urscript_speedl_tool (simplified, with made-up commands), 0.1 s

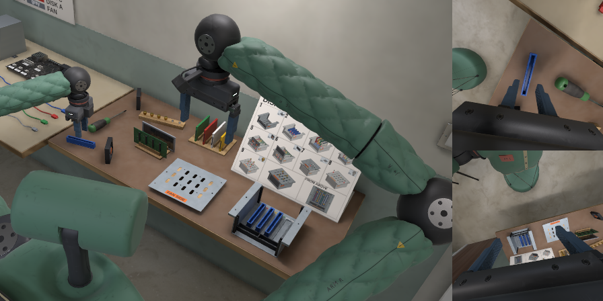R 28 551 784, 0 100 0, -83 0 56, 110. L -399 970 1272, 0 100 0, 25 0 97, 34. Base. Camera 1034, 8 61 79, 99 -13 0

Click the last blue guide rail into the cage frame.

right: speedl(in_tool([0.000, 0.000, 0.000, 0.00, 0.00, 0.00]), a=5)
right: rq_move(0)
left: speedl(in_tool([0.026, 0.006, 0.103, 0.00, 0.00, 0.00]), a=5)
left: rq_move(173)
set_base([0.000, 0.000, 0.00])
